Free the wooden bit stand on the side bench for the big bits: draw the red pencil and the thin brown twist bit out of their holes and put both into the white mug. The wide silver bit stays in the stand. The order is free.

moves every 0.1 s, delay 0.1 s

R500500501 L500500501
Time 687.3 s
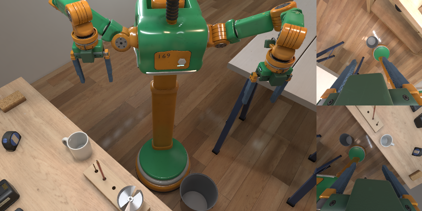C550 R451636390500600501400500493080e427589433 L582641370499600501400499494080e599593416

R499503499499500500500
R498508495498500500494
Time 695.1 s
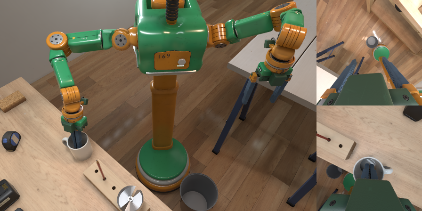C550 R425699364492597476405500532003e414625424 L582641370500600501400500494080e599594416

hold
R501499501500500500510
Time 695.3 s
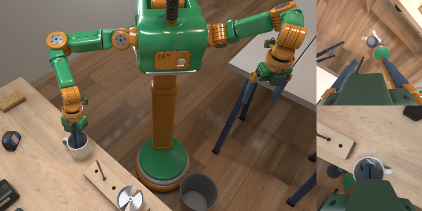C550 R425699364492597476405500532003e414625424 L582641370500600501400500494080e599594416

hold
R500500501
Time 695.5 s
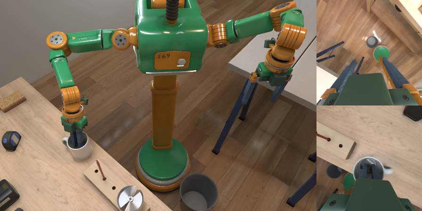C550 R425699363492597476405500532013e414625424 L582641370500600501400500494080e599594416

R500500501
hold
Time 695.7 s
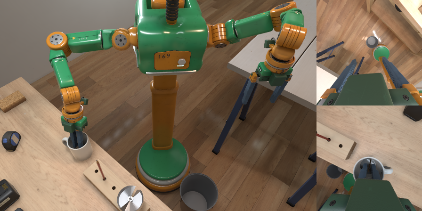C550 R425699363492597476405500532013e414625424 L582641370500600501400500494080e599594416

hold
hold
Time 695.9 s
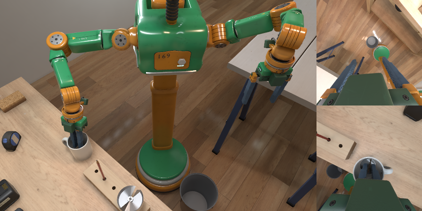C550 R425699363492597476405500532013e414625424 L582641370500600501400500494080e599594416

hold
hold
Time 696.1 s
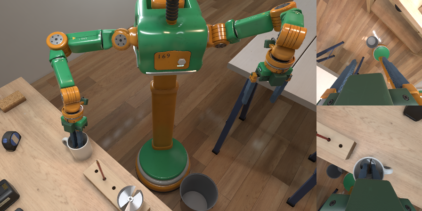C550 R425699363492597476405500532013e414625424 L582641370500600501400500494080e599594416

R501494502
R501486503
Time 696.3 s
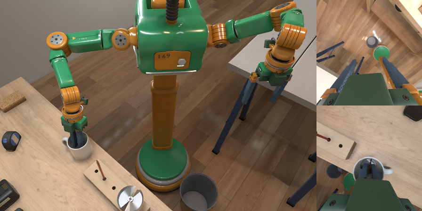C550 R425699363492597476405500532013e414625424 L582641370500600501400500494080e599594416

R502475503499499501500
R504466502497499501500
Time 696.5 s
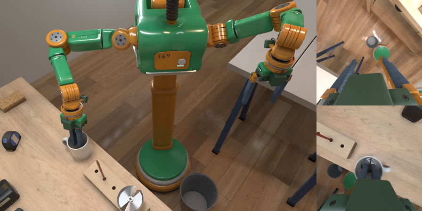C550 R426693364491596475405500532013e414622426 L582641370500600501400500494080e599594416

R514463495493498502500
R525465486490497503511
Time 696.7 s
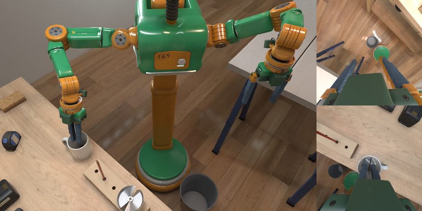C550 R427687364491596472405500531013e414620427 L582641370500600501400500494080e599594416

R535477477488497503500
R541489470487496503513
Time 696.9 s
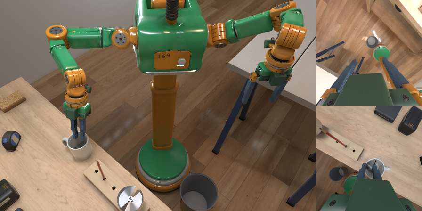C550 R435680359488592462404499528024e414624424 L582641370500600501400500494080e599594416

R541496469487496503500e510539467
R538499472488497502500
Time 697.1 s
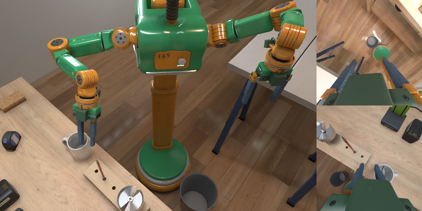C550 R444679352487588454403499526032e417633417 L582641370500600501400500494080e599593416

R532500478491498502500
R525499484493498501500
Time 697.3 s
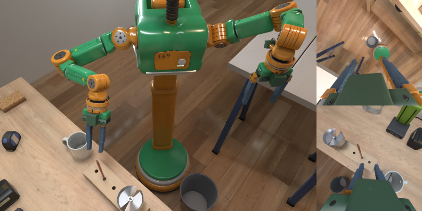C550 R449679347487585449403500524032e419636413 L582641370500600501400500494080e599593416

R517499489
R510500494498499500500
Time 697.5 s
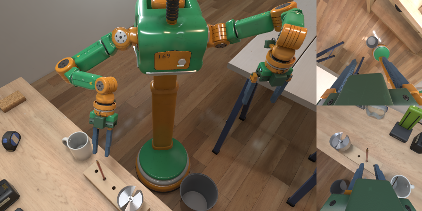C550 R455679343487582445403500523032e423642407 L582641370500600501400500494080e599593416

R505500498
hold
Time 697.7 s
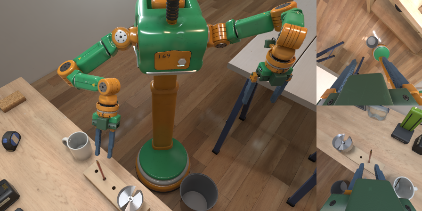C550 R456678343486582444403500523032e424642406 L582641370500600501400500494080e599593416

hold
hold
hold
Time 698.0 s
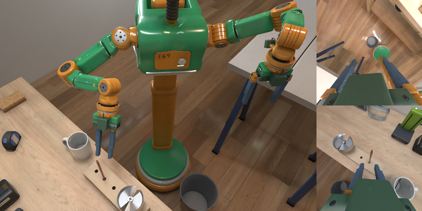C550 R456679343487582444403500523032e424642406 L582641370499600501400500494080e599593416

R497503494
R495506486499500500497
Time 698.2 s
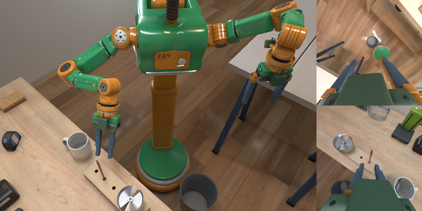C550 R456679342487582444403500523032e424642406 L582641370499600501400500494080e599593416

R493508480
R492509477499500500497
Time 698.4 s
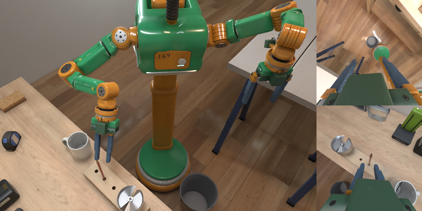C550 R454681337487582444403500523029e425643404 L582641370499600501400500494080e599593416

R494508481
R496505489
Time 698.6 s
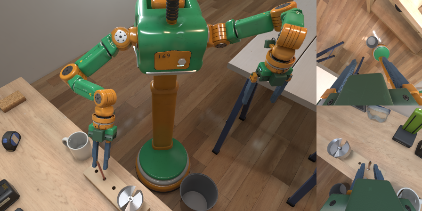C550 R453683333487582444403500523026e426644404 L582641370500600501400500494080e599593416

R498501495
hold
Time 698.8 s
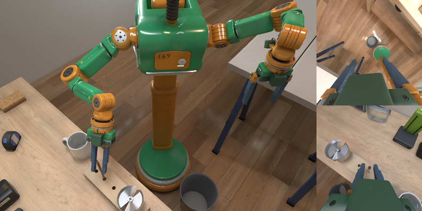C550 R453684331487582444403500523026e427645403 L582641370500600501400500494080e599593416

hold
R500500501500500500474
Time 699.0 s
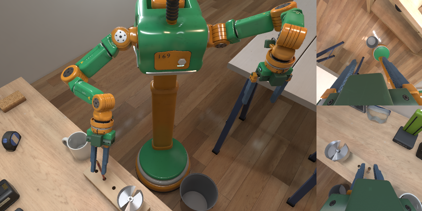C550 R452683331487582444403500523026e427645403 L582641370499600501400500494080e599593416

hold
hold
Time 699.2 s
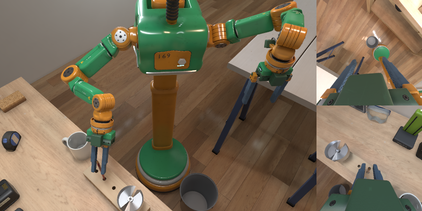C550 R452683331487582444403500523011e427645403 L582641370499600501400500494080e599593416

hold
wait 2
R500494502
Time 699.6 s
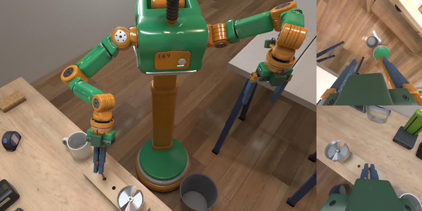C550 R453684331487582444403500523006e427645403 L582641370499600501400500494080e599593416

R500486502
R500477501
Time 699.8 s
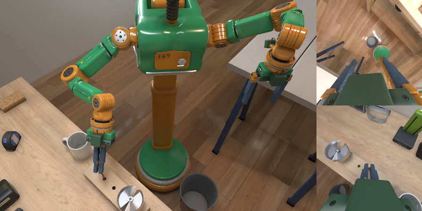C550 R452682331487582444403500523006e427644402 L582641370500600501400500494080e599593416

R500469501
R497461504502501500500
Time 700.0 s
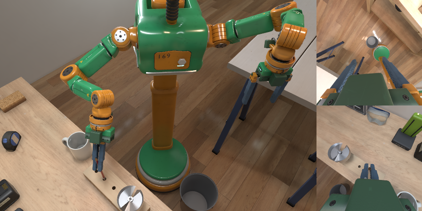C550 R452676331487582444403500523006e427642401 L582641370500600501400500494080e599593416

R492456508505501499500
R482461516507501498500
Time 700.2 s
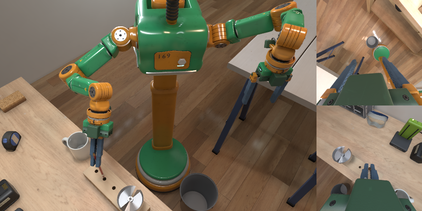C550 R451667332487583446403500523006e428638398 L582641370500600501400500494080e599593416

R471470524508500498500e486477511
R463482530509500499500e481478521
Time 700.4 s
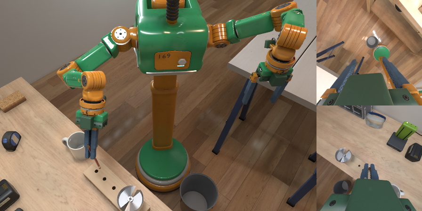C550 R449661334488585449403501523006e427636399 L582642370499600501400499494080e599593416

R459493533509501499500e482484526
R460500532509501498500
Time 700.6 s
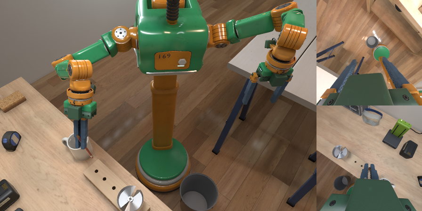C550 R439656342490589456403500523006e420629407 L582641370499600501400499494080e600593416

R463503529508501499500
R470505524506501500500
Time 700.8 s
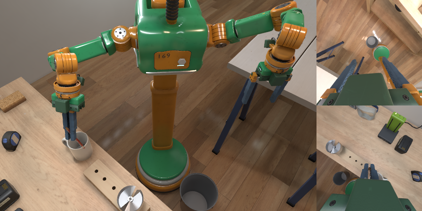C550 R432656347491591460403501523006e419628410 L582641370499600501400499494080e600593416

R477506519505501500500
R486507513
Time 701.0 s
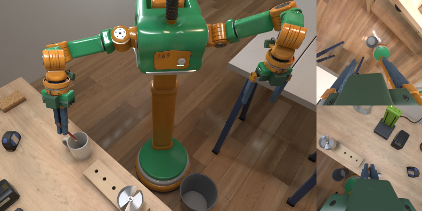C550 R426657352492593464403500523006e416626416 L581641370499600501400499494080e599593416

R493507507502500500500
R498505504
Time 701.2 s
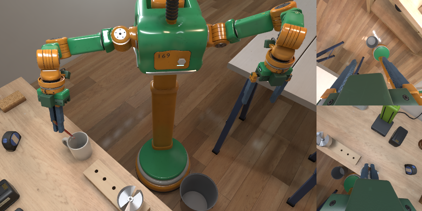C550 R422658355492594467403500524006e415624419 L582641370499600501400500494080e599593416

hold
hold
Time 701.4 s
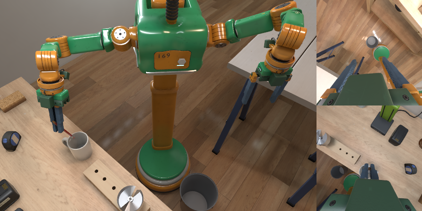C550 R421660355492594468403500524006e415624420 L582641370500600501400500494080e599593416

hold
R501505501
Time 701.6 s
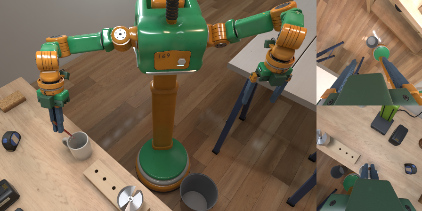C550 R421660355492594468403500524006e415624420 L582641370500600501400500494080e599593416

R501513501501500500500
R501523502504500499500
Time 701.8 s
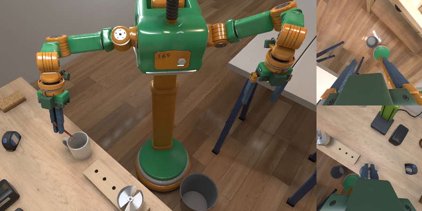C550 R421662355492595468403500524006e415624421 L582641370500600501400500494080e599593416

R500532502506500499500
R500538502507500498500
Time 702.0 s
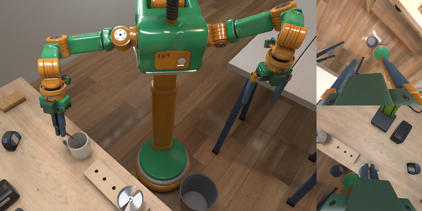C550 R421669356493596473403500524006e415625420 L582641370500600501400500494080e599593416

R500539502508500498500
R501533503506500499500
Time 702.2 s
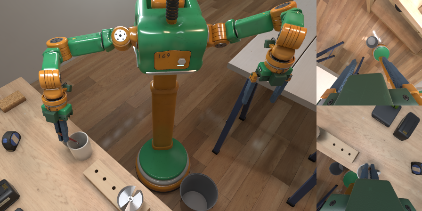C550 R421676356495597477403500524006e415626419 L582641370499600501400500494080e599593416

R501526503504500500500
R500517503
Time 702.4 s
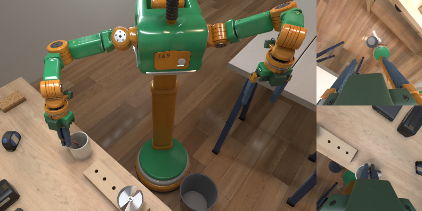C550 R421683356495598481403500524006e416629418 L582641370500600501400500494080e599593416

R500510502501500500500
R501504501
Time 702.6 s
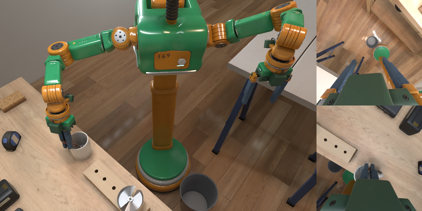C550 R421687356495598483403500524006e416630417 L582641370500600501400500494080e599593416

R501501501
hold
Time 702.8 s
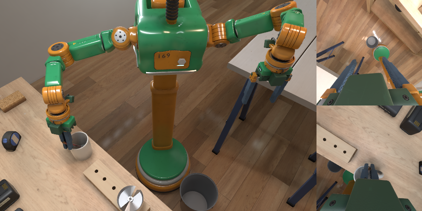C550 R421687356495598483403500524006e416630417 L582641370500600501400500494080e599593416

hold
R500500502500500500524
hold
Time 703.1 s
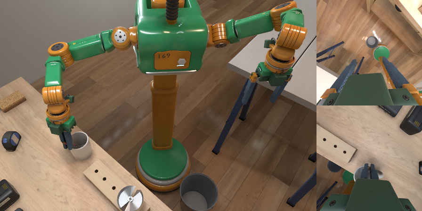C550 R421687356495598483403500524006e416630417 L582641370500600501400500494080e599593416

R501499501
R501499501
